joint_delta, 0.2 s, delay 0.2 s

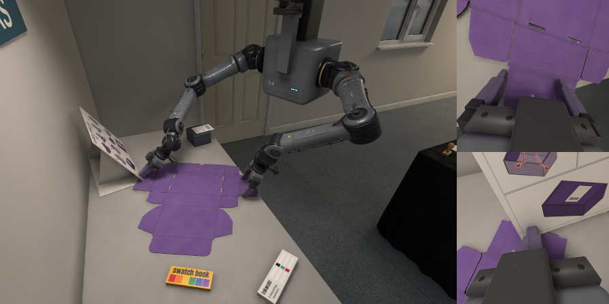R joints 65 31 -91 61 -25 -44 119, 732 -297 28, 69 -28 -67, -37 -93 1, 0. L joints 82 40 -117 110 -34 -18 106, 438 93 23, 21 -37 -90, -70 -70 12, 94. Torso joints 412. Base. Camera 1089 633 760, -59 -59 -55, -71 70 2

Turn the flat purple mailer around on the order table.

R502490499478506517493500 L493493504511494495522500 B500500500
